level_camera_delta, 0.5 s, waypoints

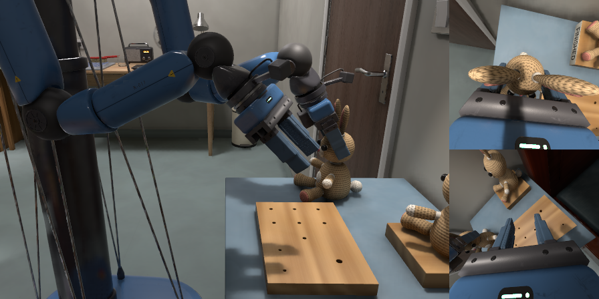R 132 217 565, 69 70 -18, -47 25 -84, 42. L 260 283 795, 50 87 -1, -2 0 -100, 72. Base. Camera 1188, 0 34 94, 100 0 0

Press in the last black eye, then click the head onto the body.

R501500500 L501515500500500501490 B500500500
